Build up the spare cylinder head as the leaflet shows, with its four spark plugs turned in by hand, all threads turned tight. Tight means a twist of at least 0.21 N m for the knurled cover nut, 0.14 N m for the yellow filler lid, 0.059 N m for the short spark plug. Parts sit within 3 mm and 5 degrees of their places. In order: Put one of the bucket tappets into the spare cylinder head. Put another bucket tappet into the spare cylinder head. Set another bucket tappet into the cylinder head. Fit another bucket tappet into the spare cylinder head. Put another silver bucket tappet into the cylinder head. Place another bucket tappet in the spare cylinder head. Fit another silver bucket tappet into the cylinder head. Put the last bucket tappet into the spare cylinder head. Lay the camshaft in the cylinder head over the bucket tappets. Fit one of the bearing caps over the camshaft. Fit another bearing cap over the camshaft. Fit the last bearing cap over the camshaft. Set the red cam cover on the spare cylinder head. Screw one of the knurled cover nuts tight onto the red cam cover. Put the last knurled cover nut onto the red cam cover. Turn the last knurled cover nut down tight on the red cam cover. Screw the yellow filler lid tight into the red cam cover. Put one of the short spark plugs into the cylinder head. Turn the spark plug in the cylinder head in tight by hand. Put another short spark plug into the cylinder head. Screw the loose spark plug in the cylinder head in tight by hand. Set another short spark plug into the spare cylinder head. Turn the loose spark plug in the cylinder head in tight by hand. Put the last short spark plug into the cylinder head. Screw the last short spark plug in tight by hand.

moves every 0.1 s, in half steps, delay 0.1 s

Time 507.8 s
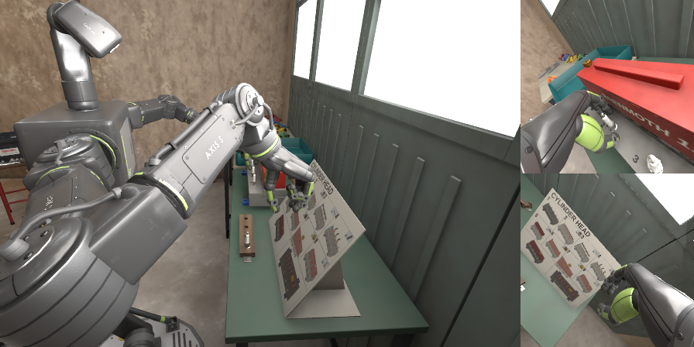C524 R514568368500600500594500535025t515527624i524567626m506567625r490540566l479539560e460546294 L490623554525597503462512408036t516479625i524428625m505427625r490459562l478460555e397552541

Lr500500502l500500502
L497492500r500500502
L497464500r500500502l501500502
L498430499500502500500
L498406496500506500500r500501501l501500502
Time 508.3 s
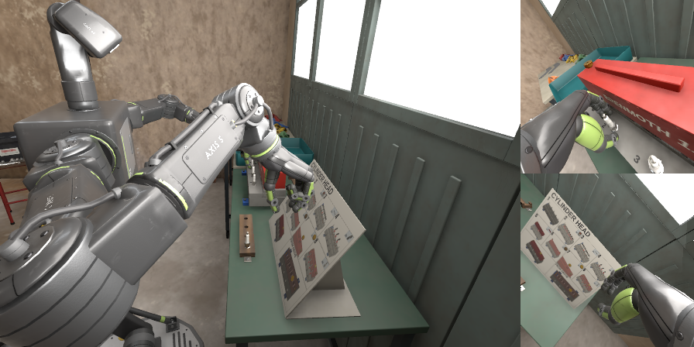C524 R514568368500600500594500535025t515527624i524567626m506567625r490540566l479539560e460546294 L490620554525597503463512408034t515478625i524429625m506428625r490459565l478461558e396551541

L497398490497508500500l500500501e479462502
L499410462497510500500e487468500
L500434430497512500500e496478499
L500464407497512500500e512488497
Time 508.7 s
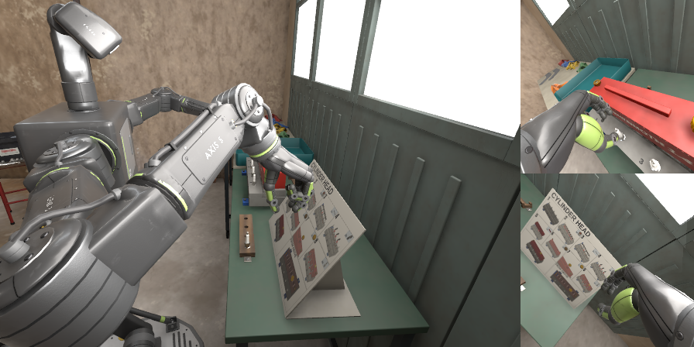C524 R514568368500600500594500535025t515527624i524567626m506567625r490540566l479539560e460546294 L489600550525597500457511410034t515478625i524429625m506428625r490460566l479461559e391545541

L501488396500510500500e524492495
L503498390500510500500e536492492
L502500388497510500500e540490490
L500498387497512500500e544490488
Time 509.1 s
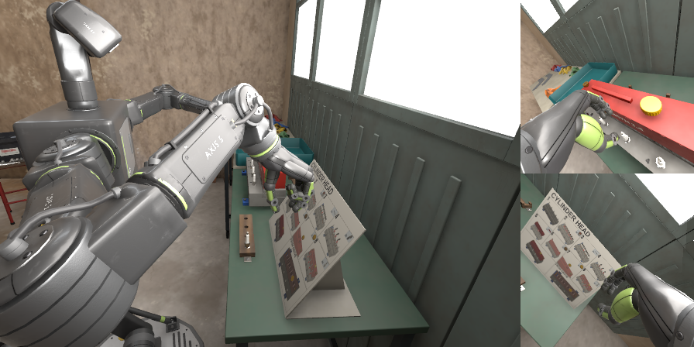C524 R514568368500600500594500535025t515527624i524567626m506567625r490540566l479539560e460546294 L490596529525597498450511414034t515478625i524429625m506428625r490460566l479461559e396542540

L500498390497512500500e553490483
L501498393497510500500e558490479
L500498390497510500500e567490471
L500498387497510500500e570492467
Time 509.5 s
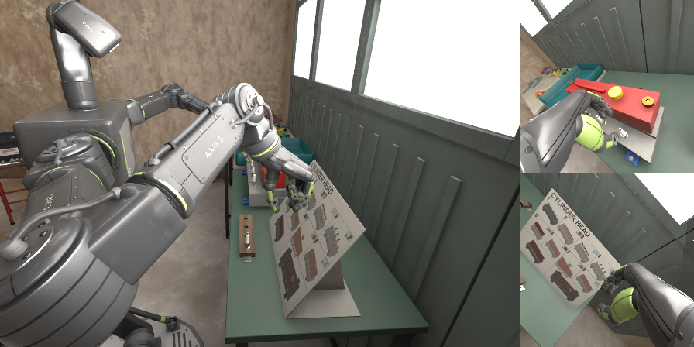C524 R514568367500600500594500535025t515527624i524567626m506567625r490540566l479539560e460546294 L491596504525597494443509418034t515478625i524429625m506428625r490460566l479461559e407540537

L500498390497510500500e572492461
L500498390497510500500e573494457
L499500392499510502500e575492447
L499500392499510502500e575494441
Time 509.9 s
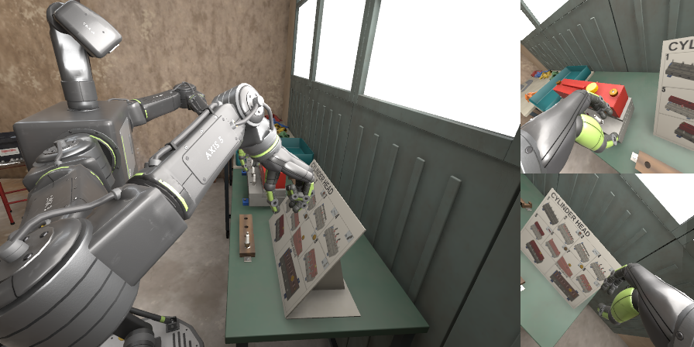C524 R514568367500600500594500535025t515527624i524567626m506567625r490540566l479539560e460546294 L491596480524597491437508422034t515478625i524429625m506428625r490460566l479461559e423538528

L499496392497510500500e570498437
L499498392497510500500e566498432
L500500390497512500500e563500427
L499500392497512500500e557502421
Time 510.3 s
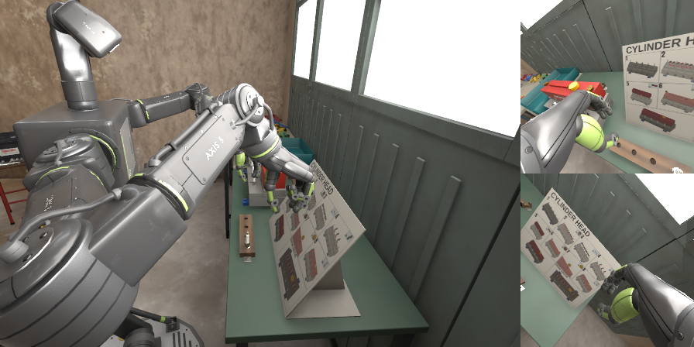C524 R514569367500600500594500535025t515527624i524567626m506567625r490540566l479539560e460546294 L492596456523597488432507427034t515478625i524429625m506428625r490460566l479461559e438537514

L500506394497510500500e552506421
L499530404497512500500
L499556422497512500500
L499582452497512500500
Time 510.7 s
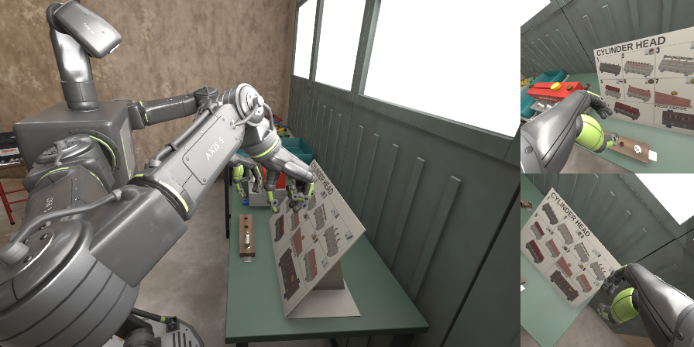C524 R514568367500600500594500535025t515527624i524567626m506567625r490540566l479539560e460546294 L492599433521597485426506433034t515478625i524429625m506428625r490460566l479461559e450539497

L498598479497512500500e512558481
Re502502501 L498604496497510500500e505556494
L499602502497508500500e501560496
L497582500498506499500e500548493
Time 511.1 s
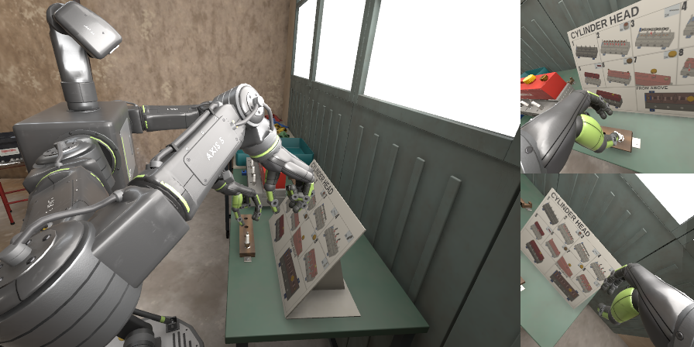C524 R514569367500600500594500535025t515527624i524567626m506567625r490540566l479539560e460546294 L492617425519597482421504439034t515478625i524429625m506428625r490460566l479461559e453552491

L497560500
L497528500
L498508503500500500500
L498498503
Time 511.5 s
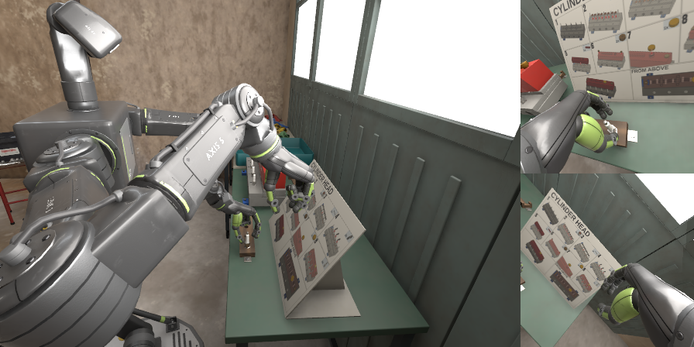C524 R514569367500600500594500535025t515527624i524567626m506567625r490540566l479539560e460546294 L492634425518596481419504442034t515478625i524429625m506428625r490460566l479461559e453560490

hold
hold
hold
L494504501t500495500i500505500m500505500
L490510503e495524504
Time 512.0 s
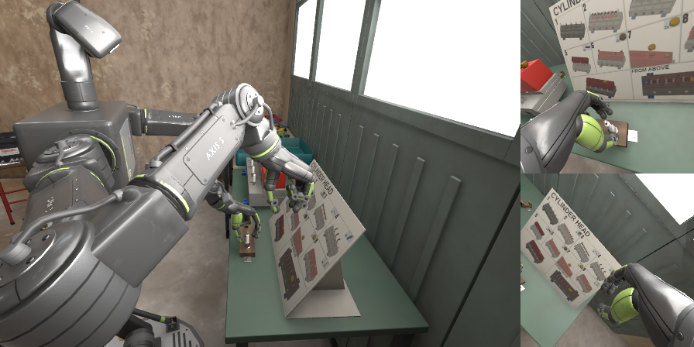C524 R514568367500600500594500535025t515527624i524567626m506567625r490540566l479539560e460546294 L492634425518596481419503442034t515478625i524429625m506428625r490460566l479461559e453560490

L493520502t500495500i500505500m500505500e492540504
L498526503t500495500i500505500m500505500e493534502
L499518502t500495500i500505500m500505500e498518496
Lt500495500i500505500m500505500e500506497
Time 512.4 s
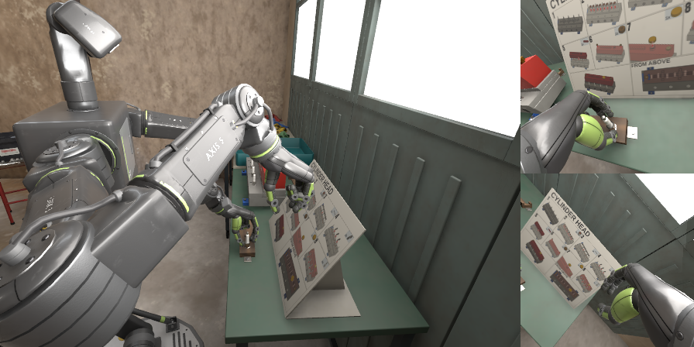C524 R514569367500600500594500535025t515527624i524567626m506567625r490540566l479539560e460546294 L491638426518596481419503442023t515472625i524435625m506434625r490460566l479461559e452566491

L497498500t500496500i500505500m500505500
Lt500495500i500505500m500505500
Lt500495500i500505500m500505500
Lt499500500i500505500m500499500
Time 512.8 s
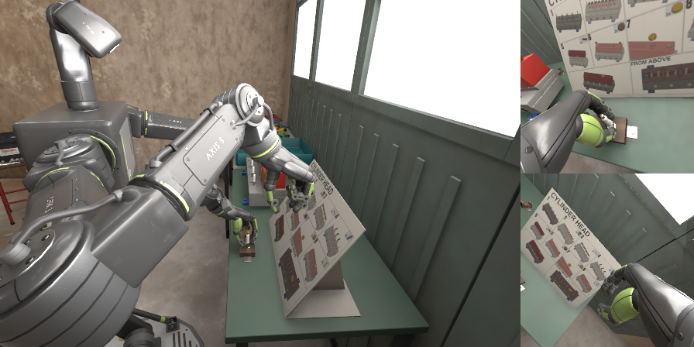C524 R514568367500600500594500535025t515527624i524567626m506567625r490540566l479539560e460546294 L492639426518596481419504442013t516468625i524440625m506439625r490460566l479461559e452567491

Lt499498499i500502500m500502499
Lt500491497i499503499m500504498
Lt501485495i499504498m500508497r500500497l501500497
L497496500t501486496
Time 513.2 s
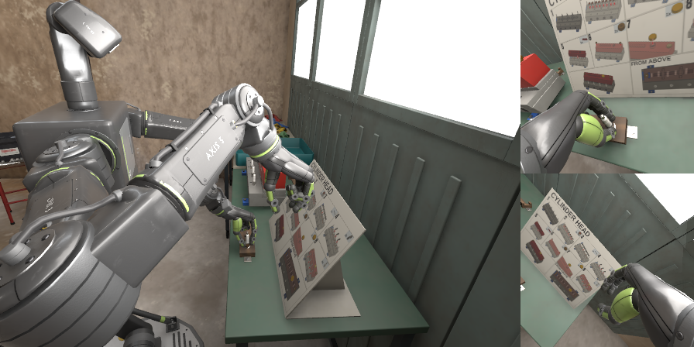C524 R514568367500600500594500535025t515527624i524567626m506567625r490540566l479539560e460546294 L492639426518596481419503442010t515467625i524444626m506440626r490460566l479461559e452567491

L497492500r500500497
L497488500r500500497l501500497
L499482502t500489497r500500497
L498474506
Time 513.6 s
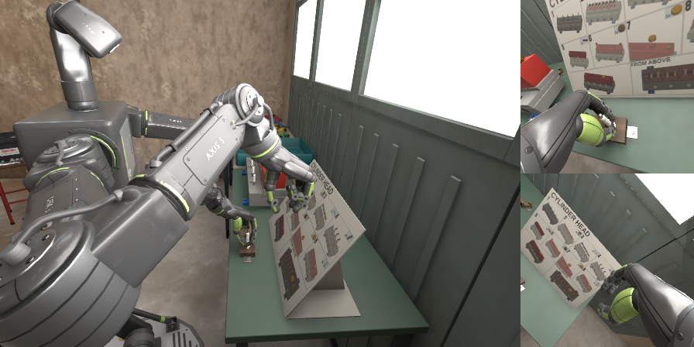C524 R514569367500600500594500535025t515527624i524567626m506567625r490540566l479539560e460546294 L491638426518596481419503442008t516465624i524444625m507440626r490460562l479461556e452566491

L496456525500496500500r500500497l500500498
L495440546500490500500e491460536
L495436569500484500500e483452550
L497438588500482500500t500488496i499505498r500499498l500499498e471454561
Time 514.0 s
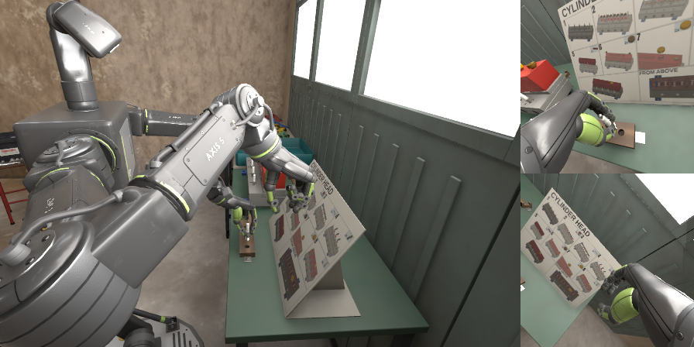C524 R514569367500600500594500535025t515527624i524567626m506567625r490540566l479539560e460546294 L491629431519596481421503439008t516465624i524444625m507440626r491460559l479461553e451561496

L496440595500480500500e463462565
L496440595500480500500t500486496m499509496e459462564
L496440592500480500500t500488496m499508496r499499499l500499499e454460561
L496440592500480500500t500489497i499504499m499508497e451462555
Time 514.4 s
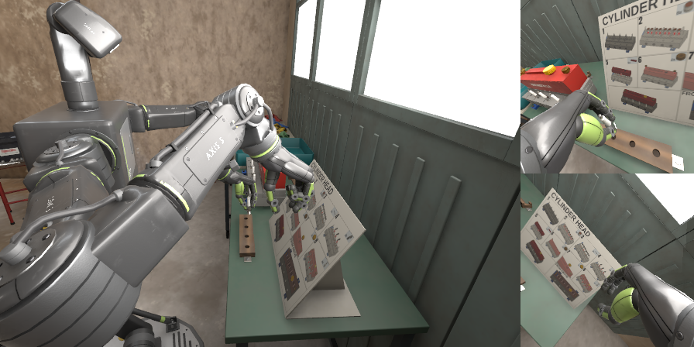C524 R514568367500600500594500535025t515527624i524567626m506567625r490540566l479539560e460546294 L491616450521596484431503428008t516465624i524444625m506440626r491460557l479460552e443552511

Re500500500 L495444596502480501500r499498499e445466556
L494450598502480501500l500499500e442474554
L496456602500480500500e439474547
L494468604500480500500
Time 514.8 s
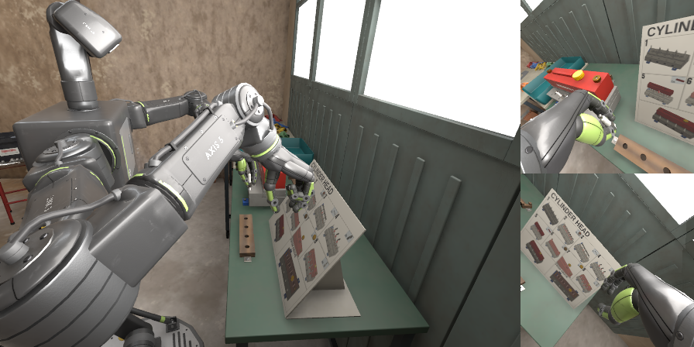C524 R514568367500600501594500535025t515527624i524567626m506567625r490540566l479539560e460546294 L490604471523597488442503418008t516465625i524444625m506441626r490458556l478459551e430544523

L495474606500480500500
L495480609501480498500
L495490609503480500500e446498529
L496494612502478501500e449498524
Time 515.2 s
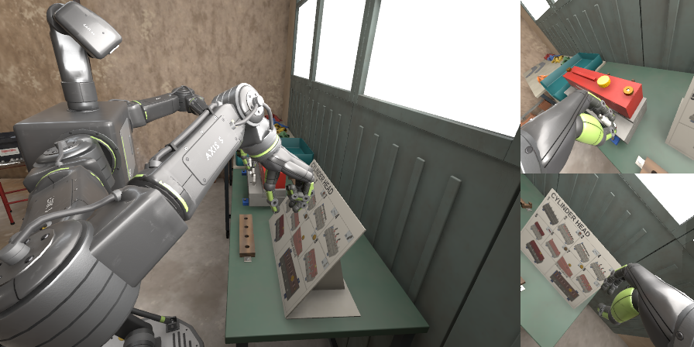C524 R514568367500600500594500535025t515527624i524567626m506567625r490540566l479539560e460547294 L490599495525596491455503411008t516465625i524444625m506441626r490458556l478458551e416543533

L495496609500480500500e453500519
L495498609500480500500
L494498611501480498500
L494498611501480498500
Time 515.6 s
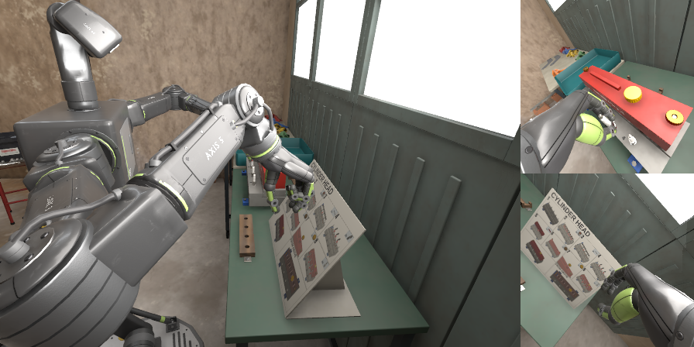C524 R514569367500600500594500535025t515527624i524567626m506567625r490540566l479539560e460546294 L489598519525597495470503405008t516465625i524444625m506441626r490458556l478458551e405543538

L495498609500480500500t499488496
L495498609500478500500t499489496i499504498e481502506
L496500608501480498500t499488496e488500503
L495502609501480498500t499487496i499505498m500508496e494500501
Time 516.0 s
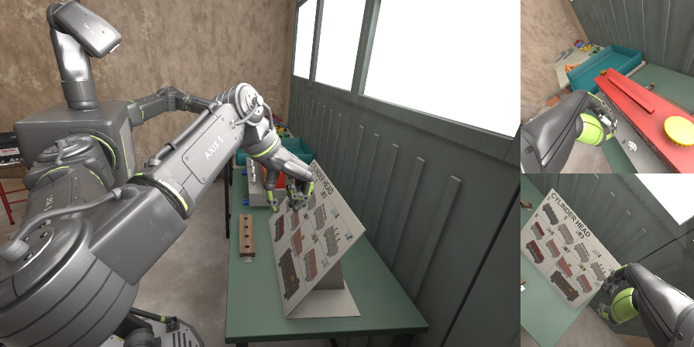C524 R514568368500600500594500535025t515527624i524567626m506567625r490540566l479539560e460546294 L489598543526597499485503401008t516465625i524444625m506441626r490458556l478458551e399544540

L494518604500478500500t499485495i499506498m500509496
L495536599502478501500
L496556585503480500500
L497568570501484498500
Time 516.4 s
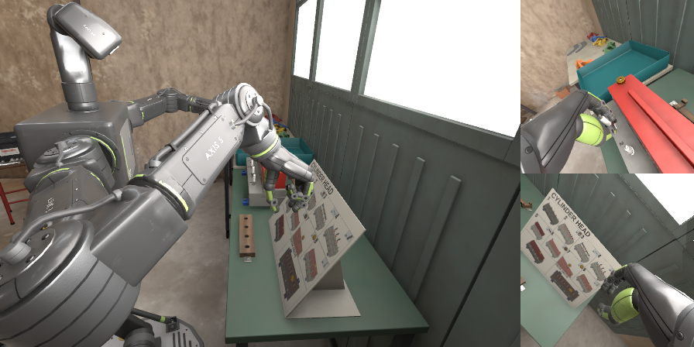C524 R514568368500600500594500535025t515527624i524567626m506567625r490540566l479539560e460547294 L488603566525597503500503400007t516465624i524445625m506441626r490458556l478458551e399546540

L499564542500490500500
L497552518
L497528500501498498500
Lt499487496i499504499r500499499
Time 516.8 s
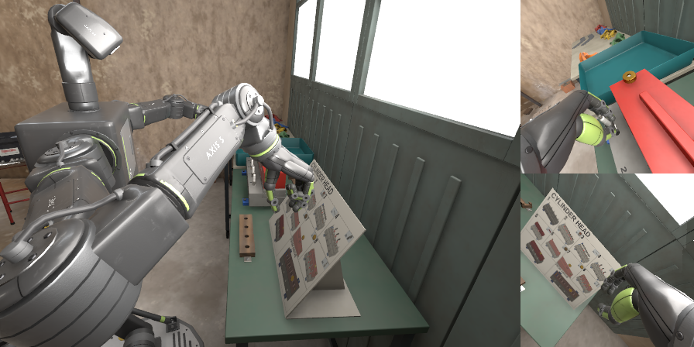C524 R514568368500600500594500535025t515527624i524567626m506567625r490540566l479539560e460547294 L488616577525597505508503400007t516465624i524445625m506441626r490458556l478458551e403552539

Lt499489497i499503499m500508497
hold
hold
hold
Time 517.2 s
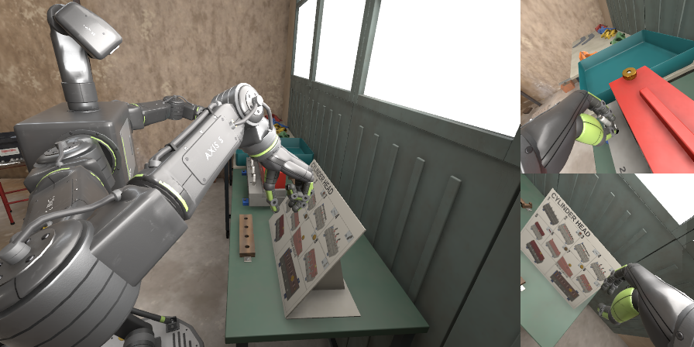C524 R514568368500600500594500535025t515527624i524567626m506567625r490540566l479539560e460547294 L488617577525597506509503400008t516465625i524444625m506441626r490457556l478458551e403553539

L500500497500500503500
L502502497502500507500
L504502495503500510500
L505502494502500511500e527492490
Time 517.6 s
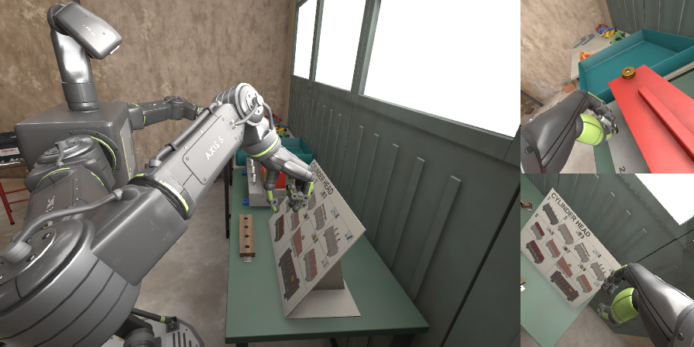C524 R514568368500600500594500535025t515527624i524567626m506567625r490540566l479539560e460547294 L488618577523597506509504401008t516465625i524444625m506441626r490457556l478458551e405553538

L502504494501500508500
L501504498
L497506500
L498506499
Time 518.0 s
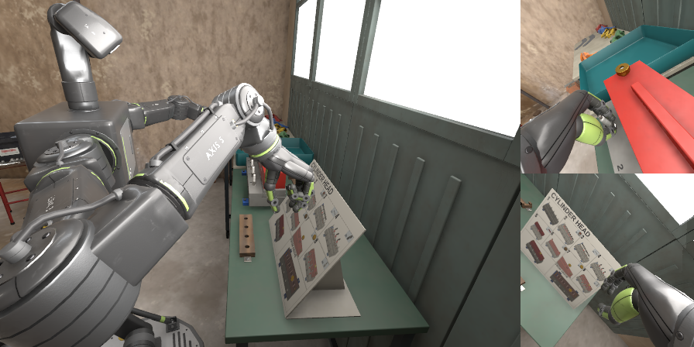C524 R514568368500600500594500535025t515527624i524567626m506567625r490540566l479539560e460547294 L489620576517598507509506401008t516465625i524444625m506441626r490457556l478458551e409552537

L498506499
L498506499
L498506499
L498506499
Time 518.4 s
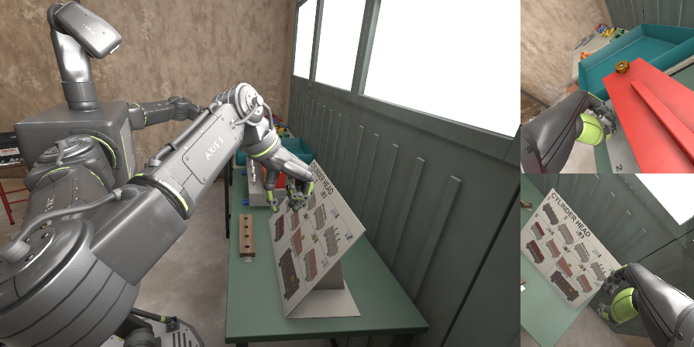C524 R514568368500600500594500535025t515527624i524567626m506567625r490540566l479539560e460547294 L489621576518598507509506401008t516465625i524444625m506441626r490457556l478458551e409553537

L498498499t499487496m500509496
Lt499486495i499505498m500509495
Lm500510495
hold
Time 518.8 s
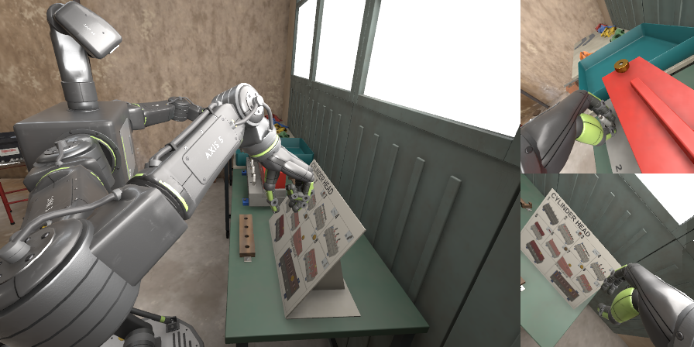C524 R514568368500600500594500535025t515527624i524567626m506567625r490540566l479539560e460547294 L489622576517598507509506401007t516465624i524445625m506441625r490457556l478458551e409553537

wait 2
Lt499487496i499504499m499509496
Lt499494498i499502499m500504498
Lt500501500i500499500m500499500
Lt500503500i500498500m500498500
Lt500504500i500496500m500496500
Lt500510500i501488500m500490500r500502502l500501502
Li500488500r500501504l501502503
